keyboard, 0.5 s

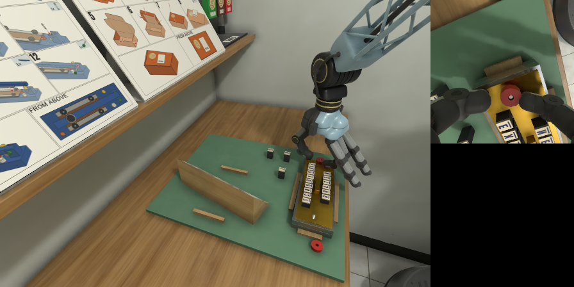R 271 457 548, 0 100 0, 66 0 -75, 31, tips 0 -25 158, 30 124 157, 0 29 161, -30 123 159. Camera 511, -4 56 83, 100 8 0

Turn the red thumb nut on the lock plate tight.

> d15 s17 x8 middle 0 -2 -1
